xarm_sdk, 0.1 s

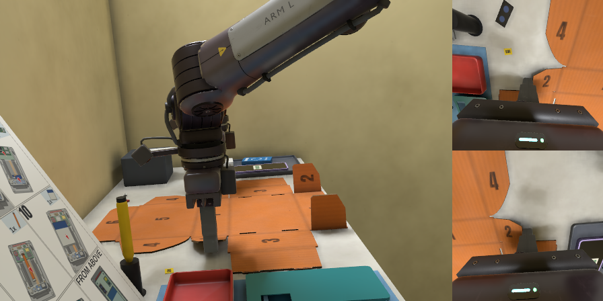R 458 -330 20, -1 0 -100, -1 -100 0, 0. L 463 18 20, 0 1 -100, -2 -100 -1, 0. Base. Camera 417 639 278, 2 -98 -19, -100 0 -8
right.set_servo_cartesian([458.4, -329.5, 20.3, -179.9, 0.3, -0.7])
right.set_gripper_position(0)
left.set_servo_cartesian([463.3, 18.5, 20.0, -179.4, 0.1, -0.9])
left.set_gripper_position(0)
base.move(0.0, 0.0, 0.0)

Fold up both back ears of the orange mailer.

right.set_servo_cartesian([458.0, -320.5, 37.2, -179.9, 0.2, -0.6])
left.set_servo_cartesian([462.3, 9.2, 37.1, -179.6, 0.0, -0.9])
left.set_gripper_position(1)
base.move(0.0, -0.1, 0.0)
